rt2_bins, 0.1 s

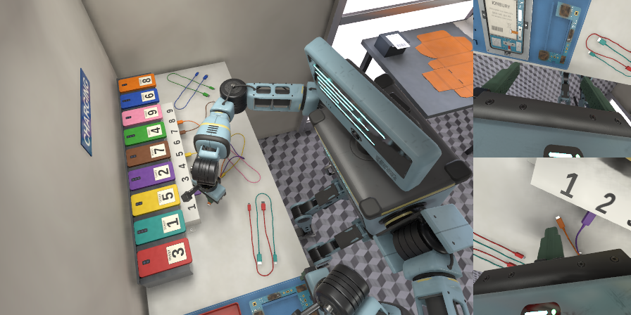R 537 -118 915, 0 1 -100, 58 -81 -1, 0. L 367 299 1093, 1 1 -100, -2 -100 -1, 110. Base. Camera 566 299 1857, -15 -51 -85, -96 29 0

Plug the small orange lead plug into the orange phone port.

0 129 124 119 128 128 143 207 128 128 128 128 128 128 0 128 128 128
